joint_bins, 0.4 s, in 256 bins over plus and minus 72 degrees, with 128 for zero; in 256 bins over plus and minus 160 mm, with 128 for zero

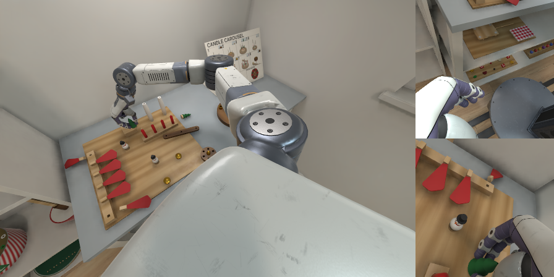R joints 75 49 -79 85 91 -62 -23, 604 -233 861, -8 -11 -99, 56 81 -14, 16, tips 15 30 124, 24 61 125, 6 61 126, -10 41 60, -22 40 55. L joints -57 39 48 133 94 -92 -11, 151 333 824, -57 -37 -74, -79 49 37, 96, tips 15 12 123, 21 -106 124, 4 -106 125, -13 -107 122, -28 -104 102. Torso joints 639. Base. Head -58 55. Camera 88 -61 1340, 30 -49 -82, -85 -53 0

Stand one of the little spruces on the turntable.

129 128 128 128 128 127 128 4 128 128 128 128 128 128 128 128 128 128 128 128 128 128 127 128 128 128 128 128 128 128 255 128 128 128 128 128 128 128 128 128 128 128 128 128 128 128 128 128 128 128 128 128
